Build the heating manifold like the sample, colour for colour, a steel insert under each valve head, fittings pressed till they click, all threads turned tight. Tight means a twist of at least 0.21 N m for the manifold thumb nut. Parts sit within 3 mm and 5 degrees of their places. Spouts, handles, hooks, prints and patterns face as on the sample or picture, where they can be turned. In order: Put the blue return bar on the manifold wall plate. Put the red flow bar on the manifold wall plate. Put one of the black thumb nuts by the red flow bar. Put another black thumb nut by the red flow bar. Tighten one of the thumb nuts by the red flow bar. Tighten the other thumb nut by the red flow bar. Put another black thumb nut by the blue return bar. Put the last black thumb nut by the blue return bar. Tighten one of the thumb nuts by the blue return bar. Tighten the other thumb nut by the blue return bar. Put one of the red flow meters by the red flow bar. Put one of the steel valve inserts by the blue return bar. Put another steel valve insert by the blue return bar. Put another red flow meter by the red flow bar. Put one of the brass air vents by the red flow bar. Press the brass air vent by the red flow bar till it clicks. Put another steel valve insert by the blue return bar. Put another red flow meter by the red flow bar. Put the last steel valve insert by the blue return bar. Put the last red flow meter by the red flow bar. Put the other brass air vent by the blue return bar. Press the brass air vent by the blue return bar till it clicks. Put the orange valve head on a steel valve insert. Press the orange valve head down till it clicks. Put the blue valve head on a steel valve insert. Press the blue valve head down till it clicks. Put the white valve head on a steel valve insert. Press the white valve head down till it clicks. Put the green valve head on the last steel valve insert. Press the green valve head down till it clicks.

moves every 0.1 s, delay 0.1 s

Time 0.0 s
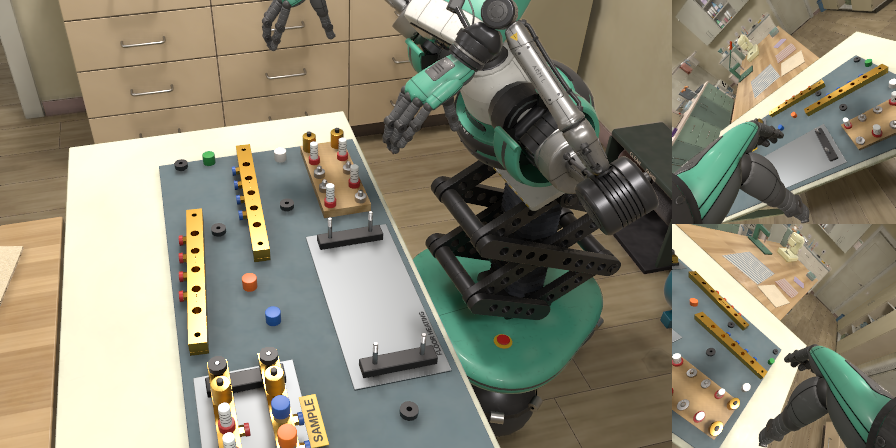C541 R484664587500600501406500465096t515488623i521606624m504606625r487607622l472604602e506657671 L534668511500600500594500535096t515512623i521394624m504394625r487393622l472396602e606677480

hold
R501497500 L501497500
R502492501e499497498 L502492501e497496499
R503485501500500501500e500492498 L503486501500500501500e497491500
R503479501e502485499 L503480501e498485500
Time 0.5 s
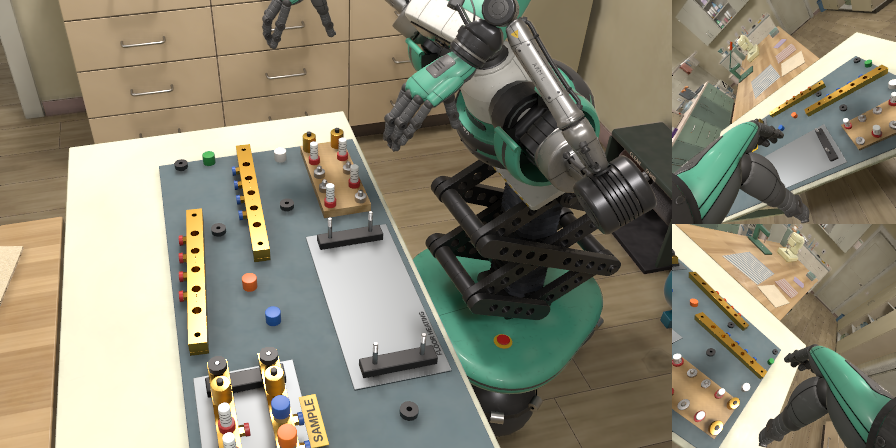C541 R484661588499600501406500465096t515488623i521606624m504606625r487607622l472604602e506655670 L534665511500600500594500535096t515512623i521394624m504394625r487393622l472396602e605675480

R503476501e503481499 L503476501e498480501
R502471501e505476499 L502471501e498475502
R501472501e506475500 L501472501499500500500e500474503
R500474500e507475501 L500474500e502475503
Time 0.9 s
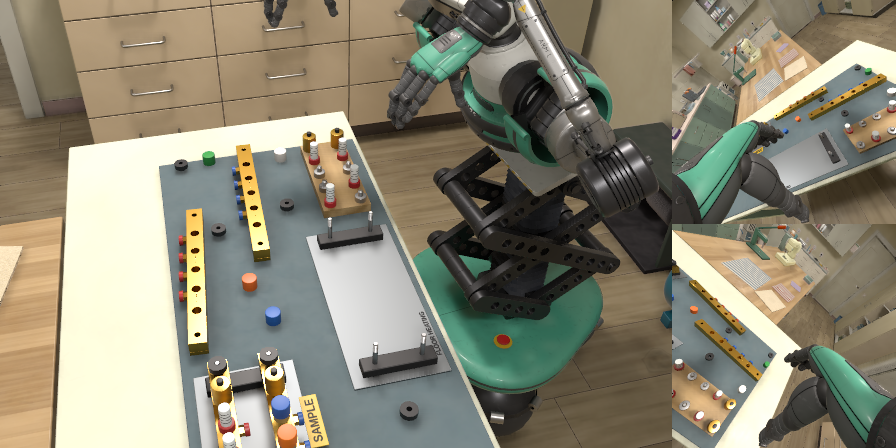C541 R485651588499600501406499465096t515488623i521606624m504606625r487607622l472604602e507649670 L536655511499600500594501535096t515512623i521394624m504394625r487393622l472396602e605668480

R500477500500500501500e507477501 L500477500e503477503
R499481500e505480502 L499480500e504480502
R500480500e505479501 L500479500e503479502
R500477500e507475501 L500476500e504477503
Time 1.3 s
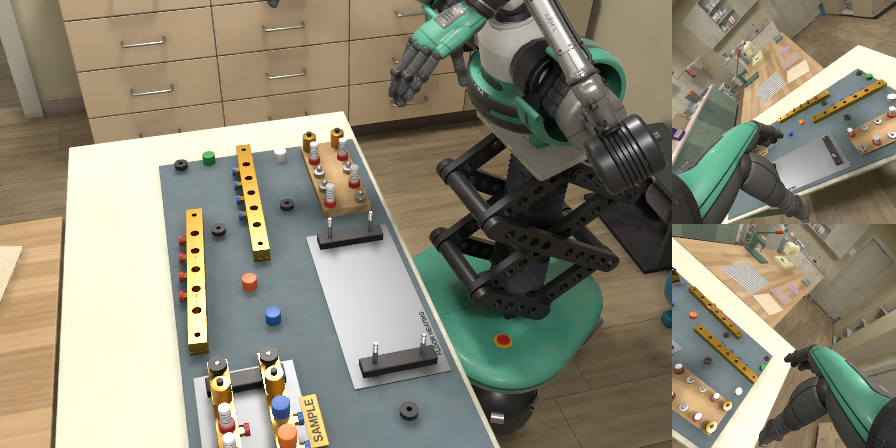C541 R485641588498600501406499465096t515488623i521606624m504606625r487607622l472604602e510637670 L535645511499600499594501535096t515512623i521394624m504394625r487393622l472396602e606656482

R500478500e507476501 L500478500e504478503
R500481500e506479501 L500481500e504480502
R499481500e506479501 L499481500e504480502
R499480500e506479501 L499480500e502480503
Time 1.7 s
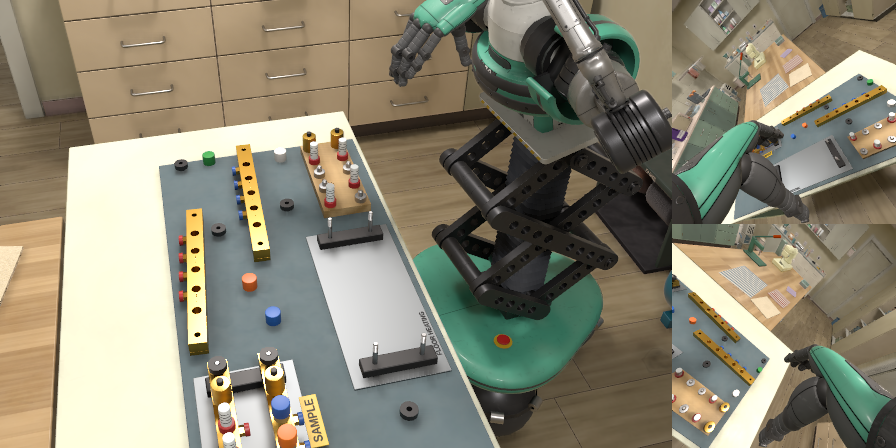C541 R485633588498600501406499465096t515488623i521606624m504606625r487607622l472604602e513630670 L536637511499600499594501535096t515512623i521394624m504394625r487393622l472396602e607650482

R500480500e505480500 L500480500e501481502
R500479500e505479500 L500479500e502480502
R500479500e506477500 L500478500e503478503
R499480500500500499500e506478500 L499479500e501480503
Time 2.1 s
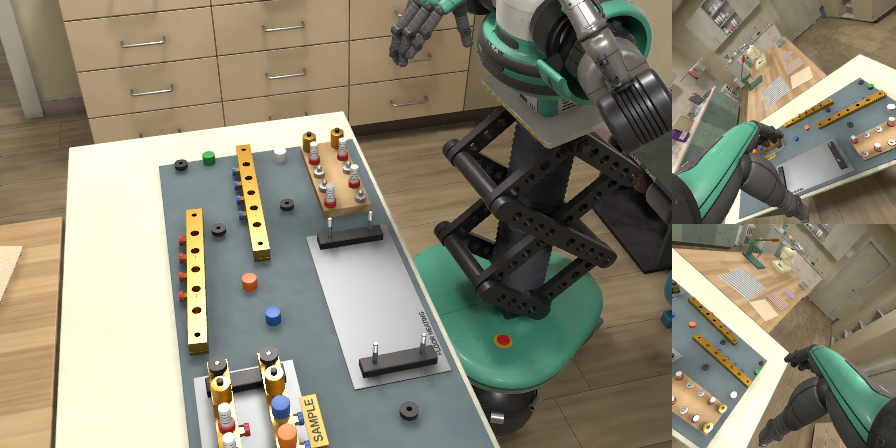C541 R485625588498600501406499465096t515488623i521606624m504606625r487607622l472604602e515621670 L535629511499600499594501535096t515512623i521394624m504394625r487393622l472396602e607641484

R499481500e505480499 L499480500501500500500e499482503
R499481500e505480499 L499481499e499483503
R499482500e504482500 L499482499e500484502
R499482500e504481500 L499483500e499484503
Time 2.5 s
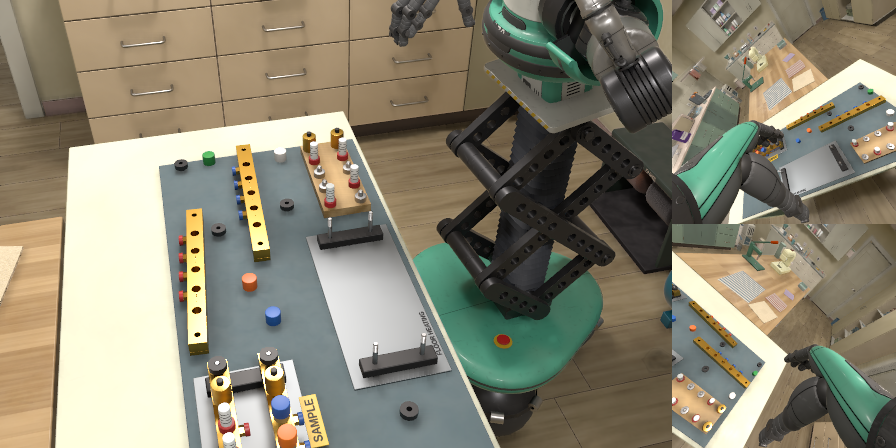C541 R485616588499600501406500465096t515488623i521606624m504606625r487607622l472604602e517611670 L535620511499600500594501535096t515512623i521394624m504394625r487393622l472396602e607632485

R499484499e503481500 L499484500e499484502
R499489499e502485501 L499488500500500499500e499488502
R499495499500500500500 L499494499e498496501
Le495502501
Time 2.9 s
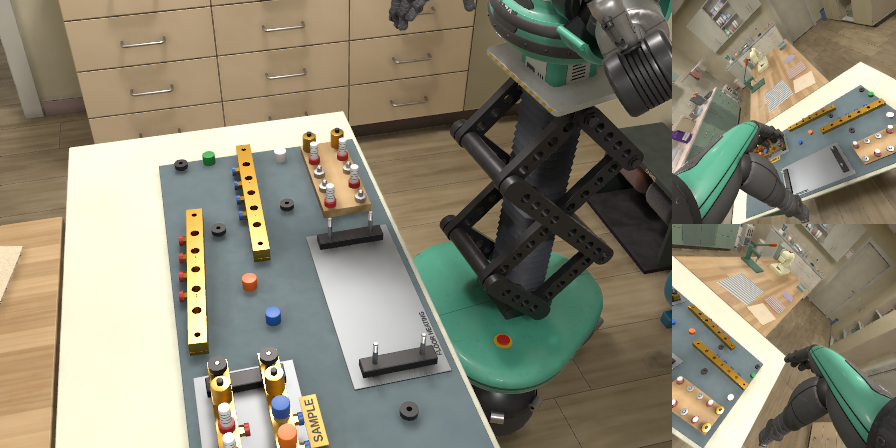C541 R484611587499600501406499465096t515488623i521606624m504606625r487607622l472604602e518605670 L535615511500600500594500535096t515512623i521394624m504394625r487393622l472396602e607627486

hold
R499498500
R500498501500500500500
hold
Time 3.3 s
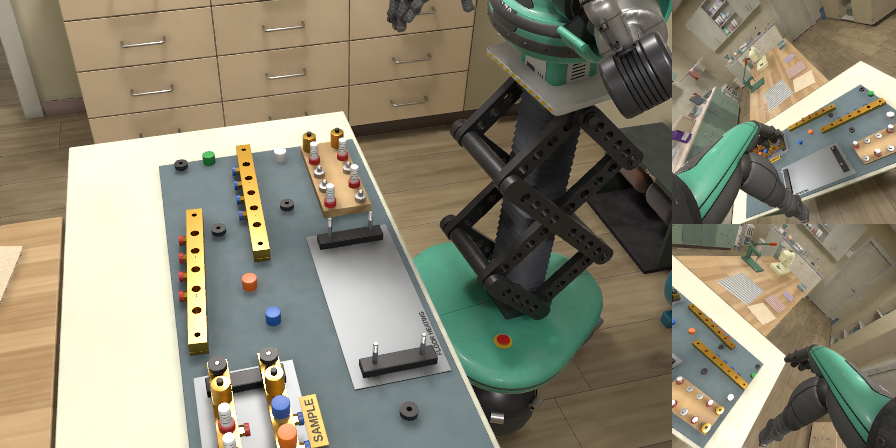C541 R483612587500600501406500465096t515488623i521606624m504606625r487607622l472604602e518606670 L534616511500600500594500535096t515512623i521394624m504394625r487393622l472396602e606628486

hold
B502505500
B507513500
B513524500
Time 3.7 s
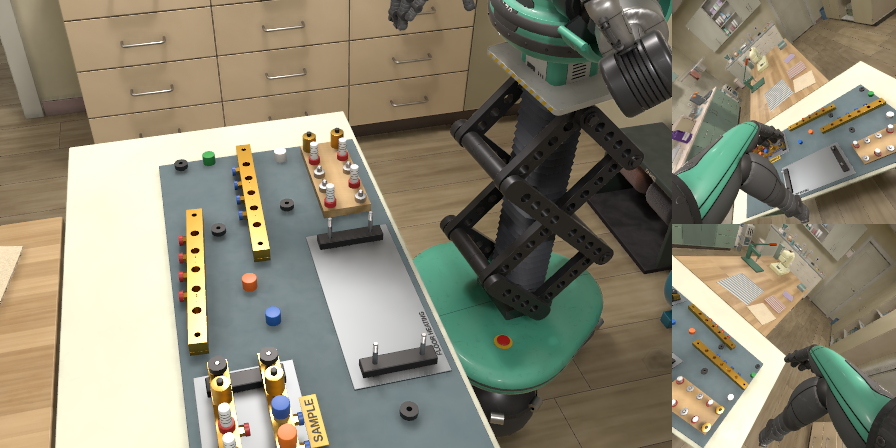C541 R484612587500600500406500465096t515488623i521606624m504606625r487607622l472604602e518605668 L534615510500600499594500535096t515512623i521394624m504394625r487393622l472396602e606628484

B518534500
B523543499
B527550499
R501499497 B530556499
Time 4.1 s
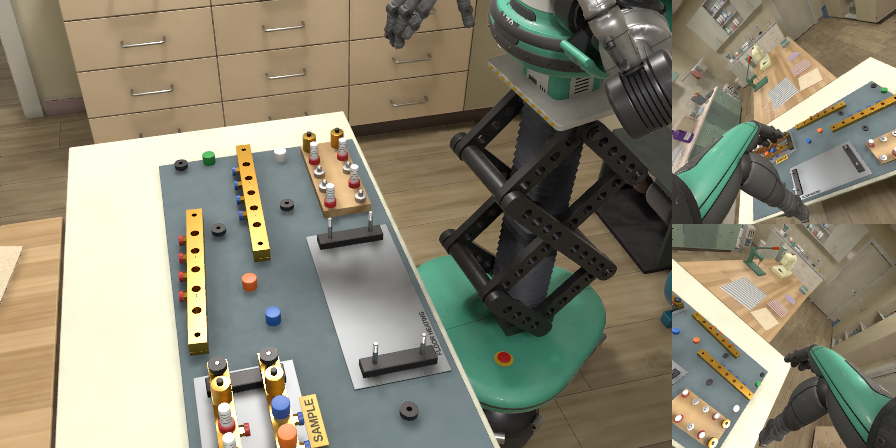C541 R481612568500600501406500466096t515488623i521606624m504606625r487607622l472604602e516605650 L531616491500600500594500535096t515512623i521394624m504394625r487393622l472396602e603628466

R500499499 B531560499
B533563499
B533564499
B534564500
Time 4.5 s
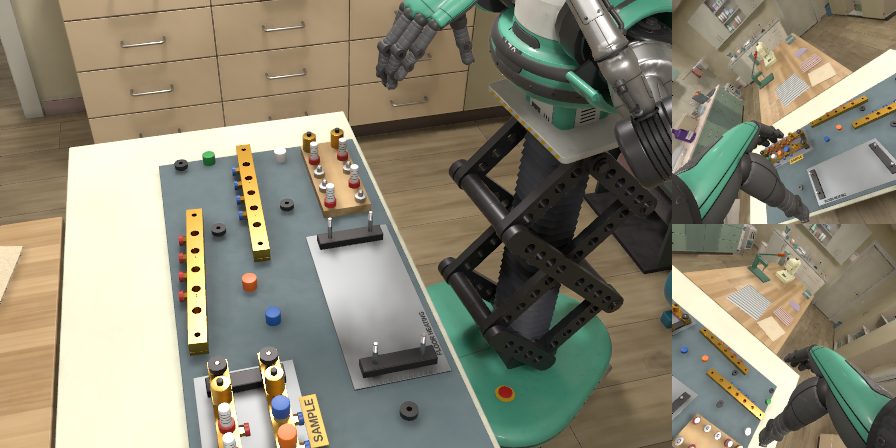C541 R477612540500600501406500466096t515488623i521606624m504606625r487607622l472604602e512605622 L527616463500600500594500535096t515512623i521394624m504394625r487393622l472396602e599628438

B532561500
B530557500
B527551499
B524544499
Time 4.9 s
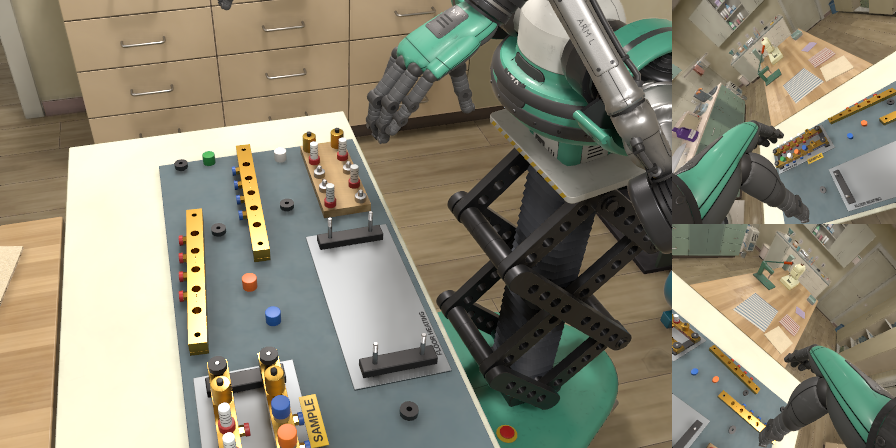C541 R473612513500600501406500466096t515488623i521606624m504606625r487607622l472604602e508605596 L523616436500600500594500535096t515512623i521394624m504394625r487393622l472396602e595628411

B519536499
B514527500
B509517500
hold
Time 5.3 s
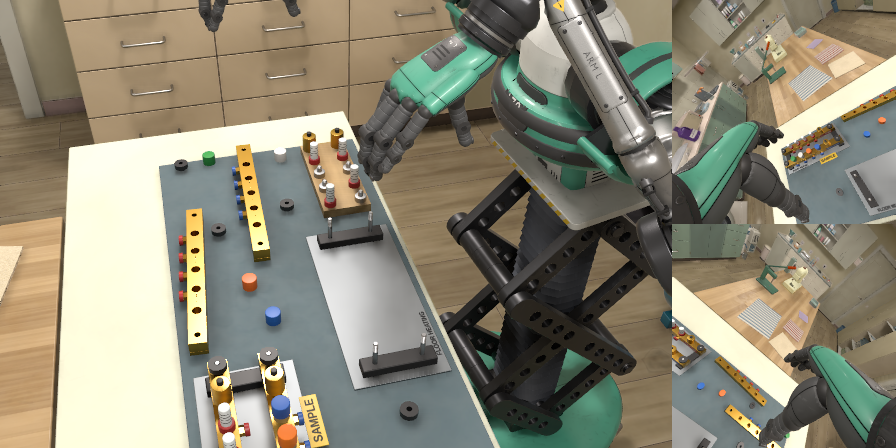C541 R471612499500600501406500466096t515488623i521606624m504606625r487607622l472604602e507605582 L521616422500600500594500534096t515512623i521394624m504394625r487393622l472396602e593628398

hold
hold
hold
hold
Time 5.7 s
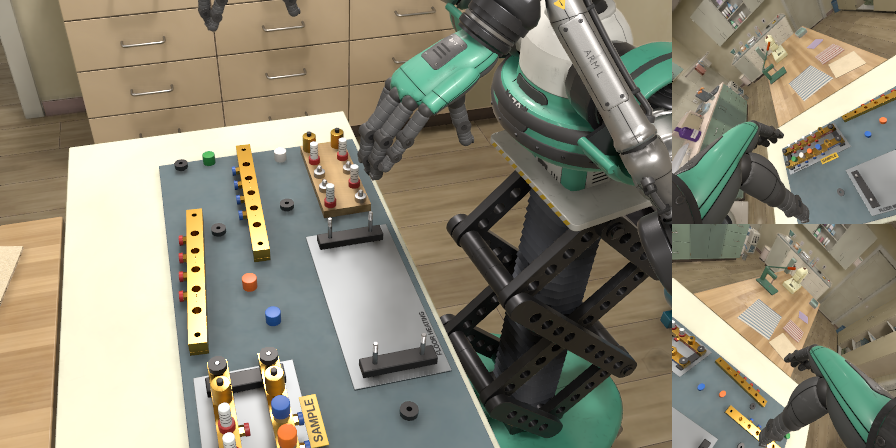C541 R472612501500600501406500466096t515488623i521606624m504606625r487607622l472604602e507605582 L521615424500600500594500534096t515512623i521394624m504394625r487393622l472396602e593628398

hold
hold
hold
hold
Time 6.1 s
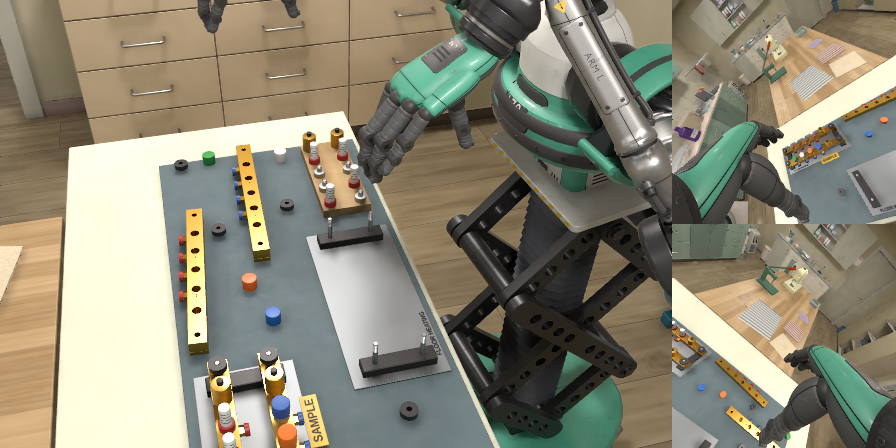C541 R472612500500600501406500466096t515488623i521606624m504606625r487607622l472604602e506605582 L521616423500600500594500534096t515512623i521394624m504394625r487393622l472396602e593628398

hold
hold
hold
Ri501500500r500489501l500498501
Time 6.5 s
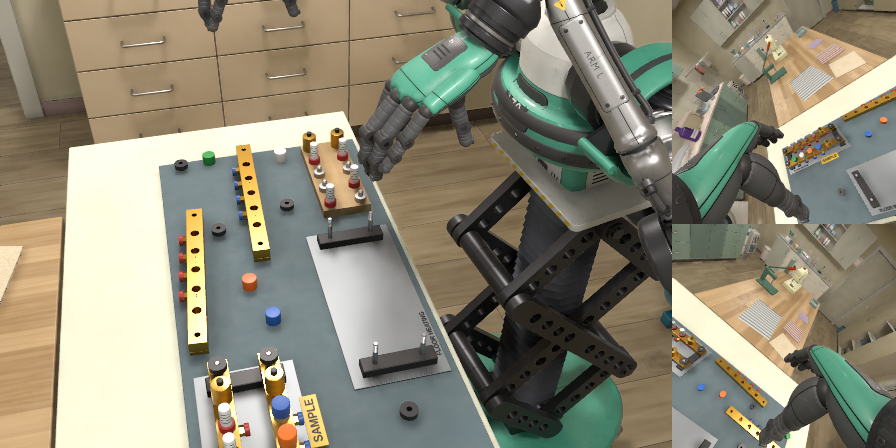C541 R472612500500600501406500466096t515488623i521606624m504606625r487607622l472604602e507605582 L521616423500600500594500534096t515512623i521394624m504394625r487393622l472396602e593628398

Ri502500500m501500500r500458494l502476507
Rm502500500r502436467l506446496
Ri502500500m502500500r503448447l507438468
Rr502475456l504462454
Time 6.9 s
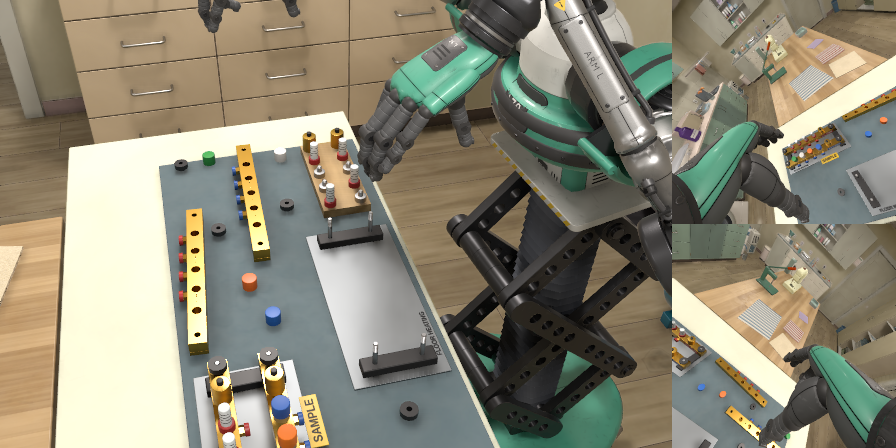C541 R472612500500600501406500466096t515488623i523605624m505606625r488551604l476564606e507605582 L521616423500600500594500534096t515512623i521394624m504394625r487393622l472396602e593628398

Rl502488462
Rl500500484
Rr500501495l501500495
hold
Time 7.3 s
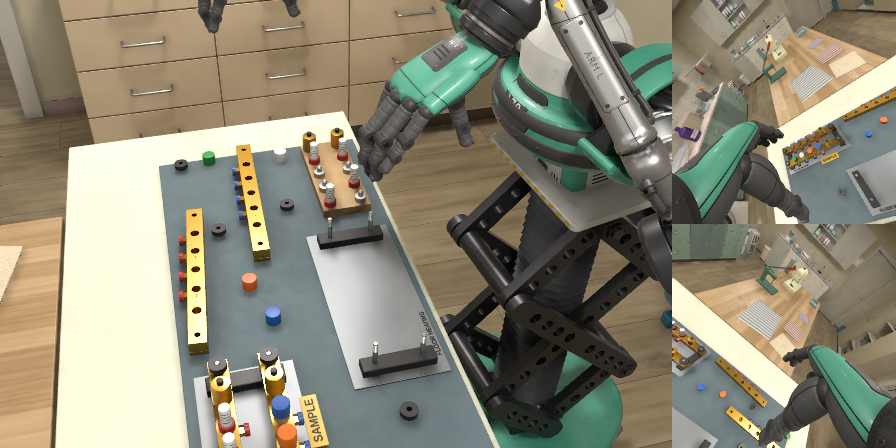C541 R472612500500600501406500466096t515488623i524605624m506606625r490539570l479538561e507605582 L521616423500600500594500534096t515512623i521394624m504394625r487393622l472396602e593628398

R501501499500499499500
R502504497499498497500l500500499
R503507495498496496500e500501503
R504509494498495494500e500501503
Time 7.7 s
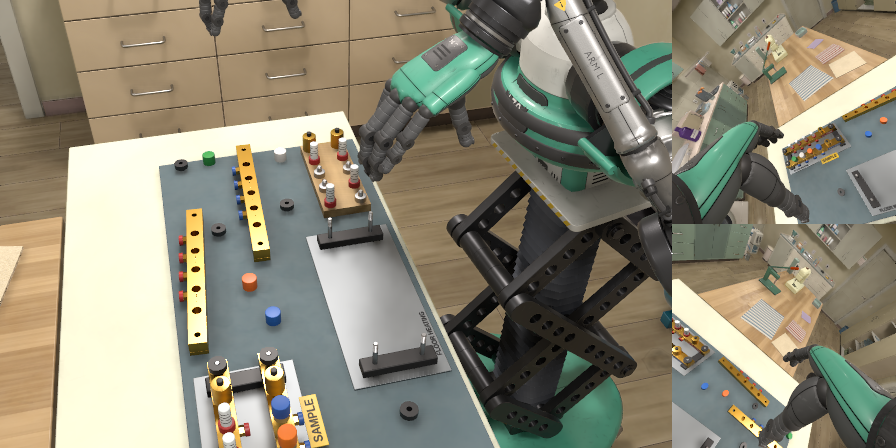C541 R472613499503600500407503463096t515488623i524605624m506606625r490540566l479539560e506606582 L521616423500600500594500534096t515512623i521394624m504394625r487393622l472396602e593628398

R506510493497494492500e500501503
R508513490496493490500e499503502
R510514488494492488500e499504504
R512514487492491487500e499504505
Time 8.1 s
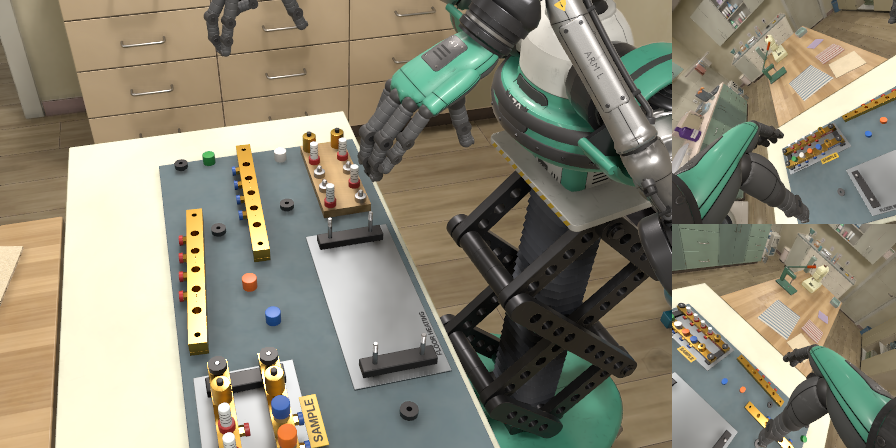C541 R476618495516599495412512454096t515488623i524605624m506606625r490540566l479539560e506607583 L521616423500600500594500534096t515512623i521394624m504394625r487393622l472396602e593628398

R514513486490490485500e499504506
R516511484489490484500e499505506
R517507483487491482500e499504505
R518504481484492481500e499505506
